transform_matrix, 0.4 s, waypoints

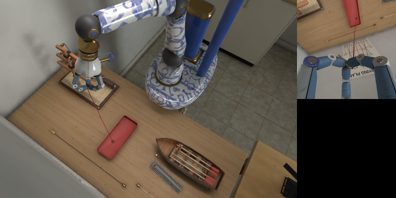R 491 -145 463, 30 1 -96, 72 66 23, 7, tips 0 -12 132, 10 5 131, -10 5 131. Base. Camera 725 235 1152, -42 -22 -88, -55 83 6
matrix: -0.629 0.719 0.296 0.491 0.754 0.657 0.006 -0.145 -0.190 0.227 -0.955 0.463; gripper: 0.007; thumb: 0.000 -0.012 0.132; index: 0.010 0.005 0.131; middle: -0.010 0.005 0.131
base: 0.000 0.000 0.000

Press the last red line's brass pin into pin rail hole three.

matrix: -0.626 0.720 0.299 0.492 0.757 0.653 0.012 -0.145 -0.186 0.234 -0.954 0.463; gripper: 0.000; thumb: 0.000 -0.013 0.133; index: 0.003 0.003 0.127; middle: -0.003 0.004 0.126
